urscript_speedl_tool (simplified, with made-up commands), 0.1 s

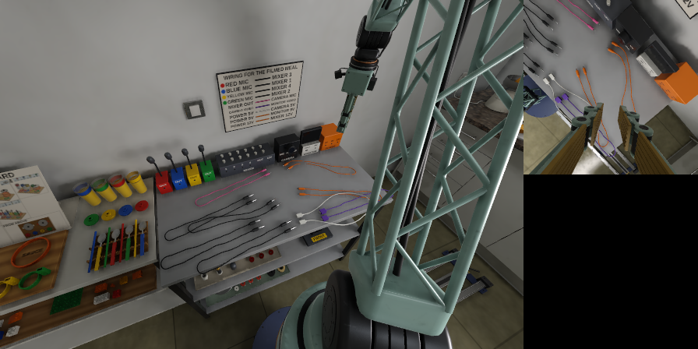R 350 517 765, 0 100 0, 48 0 88, 32. Base. Head -22 47. Camera 861, 0 74 68, 100 0 0

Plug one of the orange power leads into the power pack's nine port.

speedl(in_tool([0.100, 0.053, -0.013, -0.01, -0.01, -0.19]), a=5)
rq_move(208)
set_base([0.000, 0.000, 0.00])
set_head([0.00, 0.00])
